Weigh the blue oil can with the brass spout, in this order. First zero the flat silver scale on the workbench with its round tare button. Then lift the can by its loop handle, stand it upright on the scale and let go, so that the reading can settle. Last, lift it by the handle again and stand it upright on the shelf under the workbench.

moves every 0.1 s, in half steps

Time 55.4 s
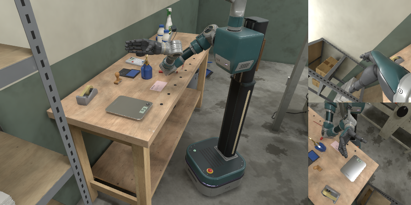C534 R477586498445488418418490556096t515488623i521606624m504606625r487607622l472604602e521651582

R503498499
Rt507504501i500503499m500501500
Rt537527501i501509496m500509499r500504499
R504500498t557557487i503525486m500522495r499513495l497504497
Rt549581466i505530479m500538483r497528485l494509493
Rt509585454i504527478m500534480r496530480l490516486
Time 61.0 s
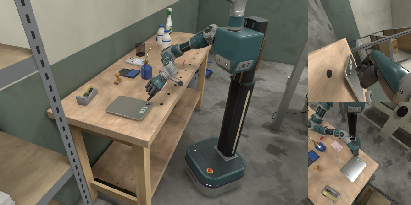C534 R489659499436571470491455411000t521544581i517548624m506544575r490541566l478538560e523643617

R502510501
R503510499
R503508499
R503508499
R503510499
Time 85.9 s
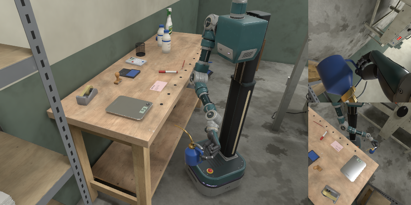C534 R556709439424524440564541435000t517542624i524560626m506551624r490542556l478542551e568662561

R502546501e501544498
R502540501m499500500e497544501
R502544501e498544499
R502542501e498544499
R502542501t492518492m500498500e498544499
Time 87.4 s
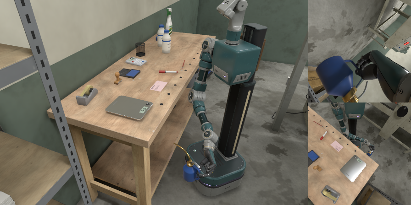C534 R556744439424524440564541435000t516541624i524560626m506552625r490542556l478542551e569697561

R502544501e498544499
R503542499e498544499
R502542501e497544498
R502544501e498544499
R502542501e498544499
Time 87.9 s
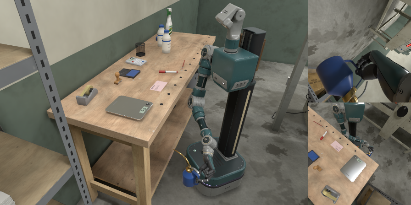C534 R556755439424524440564541435000t516541624i524560626m506551625r490542556l478542551e568708561

R502542501e498544499
R500540500e497544498
R500542500e497544498
R502540501e496544500
R502534501e493542500
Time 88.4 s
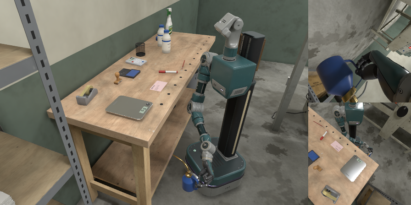C534 R556766439424524440564540435000t516541624i524560626m506551625r490542556l478542551e568720561

R502526501e493536500
R500518500e496524500
Re498512499
hold
hold
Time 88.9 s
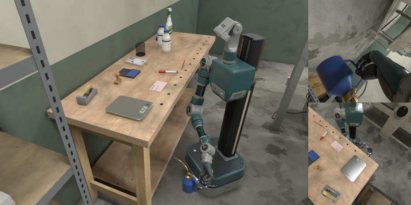C534 R556769439424524440564540435000t516541624i524560626m506551625r490542556l478542551e567725561

Rm500498498
hold
R502500501
R497504505501502503500e496498502
R491508511501504503500e492498505
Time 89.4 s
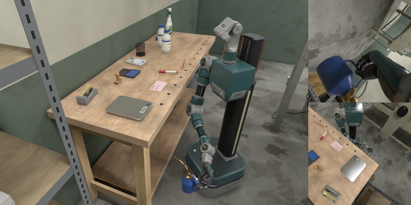C534 R556770440423524441563541434000t516541624i524560626m506552624r490542556l478542551e567725561

R478514524502506501500e483498513
R466520536500510500500e473498521
R452532550502514501500e463496529
R440540562501518503500e472500534
R434544569501520503500e490506543
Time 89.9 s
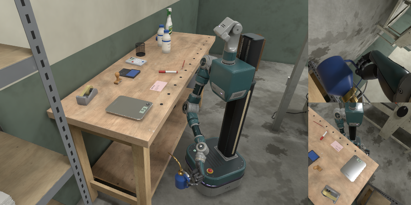C534 R544777451417523450555541427000t516541624i524560626m506552624r490542556l478542551e561725567

R432544571500522500500e506508544
R434544572500522500500e510508541
R433544574501522503500e509508539
R434542577502524504500e507508535
R435538578502526501500
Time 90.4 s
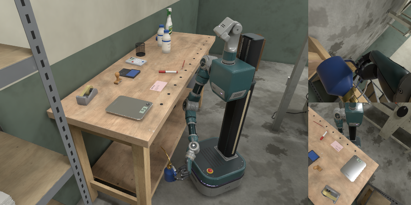C534 R527788471408523467540541418000t516541624i524560626m506552624r490542556l478542551e563727578

R436536580502528501500
R438536584502528501500
R441530584501530503500
R444528587502532501500
R447524589502534501500
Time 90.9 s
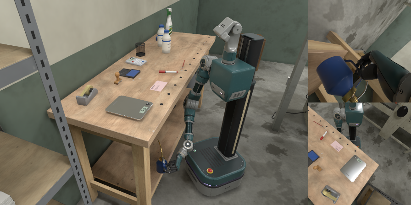C534 R511797494403524492517541410000t516541624i524560626m506552624r490542556l478542551e565728585

R446522591502534501500
R450520592502536501500
R452516593502536501500
R454512594502536501500
R455512592502538501500
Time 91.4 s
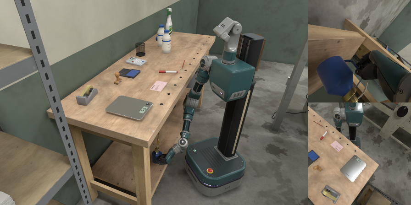C534 R498801519405523522489540409000t516541624i524560626m506552624r490542556l478542551e566728591

R461510582502534501500
R468508570502528501500
R477504552502520501500
R486502534502514501500
R492500516500508500500
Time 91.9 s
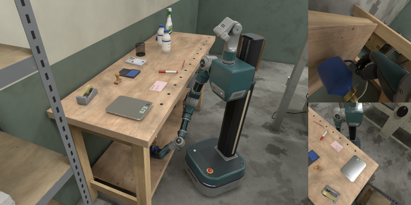C534 R492803534412523541471540413000t516541624i524560626m506552624r490542556l478542551e567728593

hold
hold
R501498498503500499500
hold
hold
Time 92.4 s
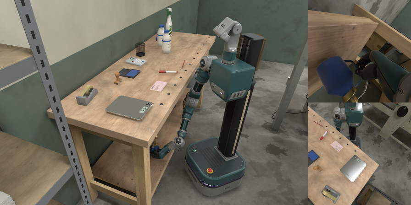C534 R492803535412523541470540414000t516541624i524560626m506552624r490542556l478542551e567728593

hold
hold
hold
R501498498
hold
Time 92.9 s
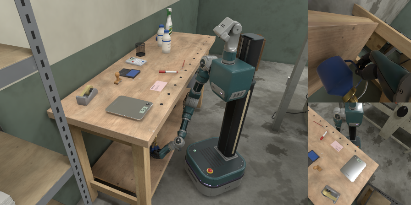C534 R492803534412523541470540414000t516541624i524560626m506552624r490542556l478542551e567728593

hold
hold
R500508500
R500520500
R501532498
R501538498
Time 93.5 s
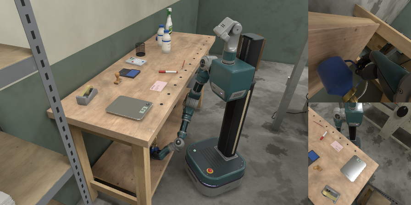C534 R492806535412523541470540414000t516541624i524560626m506552624r490542556l478542551e566728589

R501532498
R502522501
R500516500
R502516501
hold
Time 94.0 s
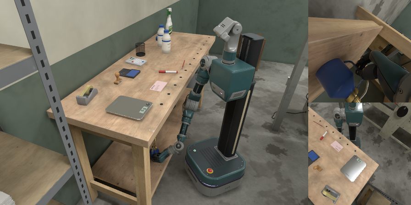C534 R492813534412523541470540413000t514541624i524559625m506552624r490542556l478542551e565728583

R503504502
hold
hold
R503504502t497509496i499492497m500498499
Rt501500500i500500501m500499500
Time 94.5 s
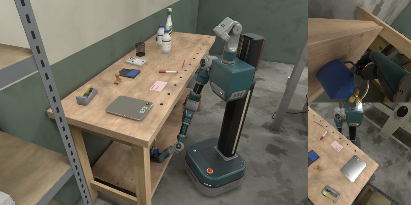C534 R492814534412523541470540413000t514541624i524558625m506553624r490542556l478542551e565728582

R506502501t500499500i500501500m500501500
Ri500502500m500502500
R506500499t500500499i500503499m500503500
Rt500499499i500503500m500504500
R504498498t501492499i500507500m500508500r500500503l500499501
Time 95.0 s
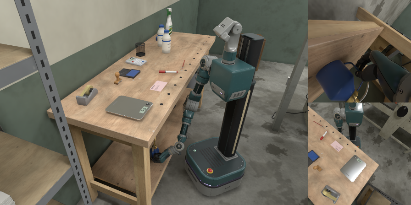C534 R493814534412523541470541414008t513536625i524562625m506556624r490542556l478542551e565728582

R504498498t501492499i500505500m500508501r500499504l501497503
R511498497i500501500r500497504l500498505
R519500495t501498500i500498500r500499505l500499504
R528500494t501501500r500499505
R531498491t500498501i500503500m500504500r500500504l501500502
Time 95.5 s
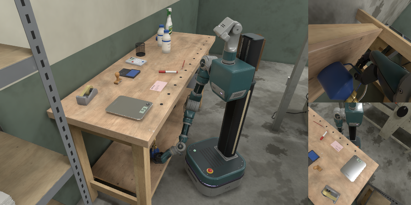C534 R496814533412523541470541414020t515529624i524564625m506563625r490540563l478539557e567729583

R540496489t500492500i500509500m500510500
R549492486t500486500i500514500m500514500r500500501l501500502
R569484477t500483500i500516500m500517500r500500501
R580474470t500487500i500512500m500513500
R583470469i500507500l500500501
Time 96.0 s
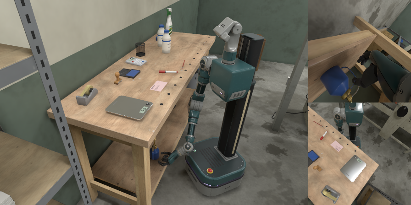C534 R510811528412524541470541414057t515511624i524583625m506583625r490540566l479539559e576730585

R573472473
R555480480
R536488487
R518494494
hold
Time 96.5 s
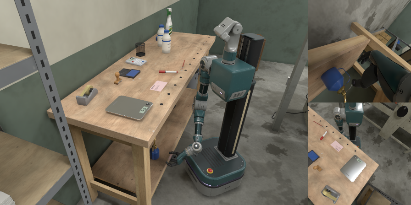C534 R523806524412524542470541414062t515508624i524585625m506586625r490540566l479539560e583731587

hold
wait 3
R500498500
hold
hold
hold
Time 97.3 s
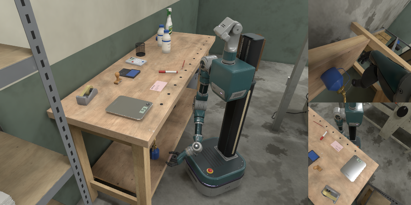C534 R523806524412523542470541414062t515508624i524585625m506586625r490540566l479539560e583731587

hold
hold
hold
hold
hold
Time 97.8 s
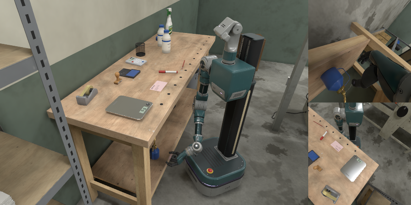C534 R523806524412523542470541414062t515508624i524585625m506586625r490540566l479539560e583731587

done
